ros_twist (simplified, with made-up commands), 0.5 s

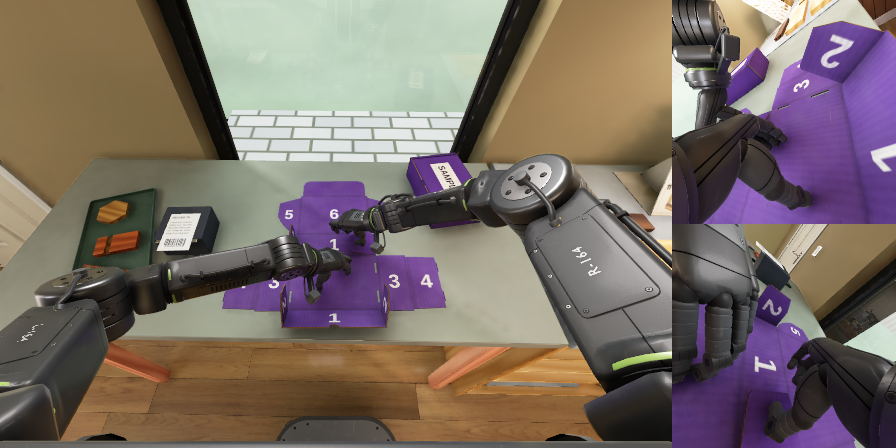R 577 -27 878, 7 12 -99, 49 86 14, 30, tips 12 9 91, 13 68 91, 6 37 63, -8 34 56, -18 33 50. L 457 6 874, 1 -1 -100, -58 82 -1, 69, tips 13 3 104, 18 -78 106, 3 -80 105, -10 -81 102, -23 -81 89. Base. Head 0 52. Camera 125 1 1520, 62 0 -79, 0 -100 0

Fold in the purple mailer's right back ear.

right_twist: {linear: {x: 0.000, y: 0.001, z: -0.004}, angular: {x: 0.00, y: 0.01, z: 0.00}}
right_gripper: {position: 0.028}
right_thumb: {thumb_x: 0.003, thumb_y: 0.006, thumb_z: 0.000}
right_index: {index_x: 0.000, index_y: 0.000, index_z: 0.000}
right_middle: {middle_x: 0.000, middle_y: 0.000, middle_z: 0.000}
right_ring: {ring_x: 0.000, ring_y: 0.000, ring_z: 0.000}
right_little: {little_x: 0.000, little_y: 0.000, little_z: 0.000}
left_twist: {linear: {x: 0.000, y: 0.000, z: 0.000}, angular: {x: 0.00, y: 0.00, z: 0.00}}
left_gripper: {position: 0.068}
left_thumb: {thumb_x: 0.000, thumb_y: 0.000, thumb_z: 0.000}
left_index: {index_x: 0.000, index_y: 0.000, index_z: 0.000}
left_middle: {middle_x: 0.000, middle_y: 0.000, middle_z: 0.000}
left_ring: {ring_x: 0.000, ring_y: 0.000, ring_z: 0.000}
left_little: {little_x: 0.000, little_y: 0.000, little_z: 0.000}
cmd_vel: {linear: {x: 0.000, y: 0.000}, angular: {z: 0.000}}
head: {pan: 0.00, tilt: 0.00}
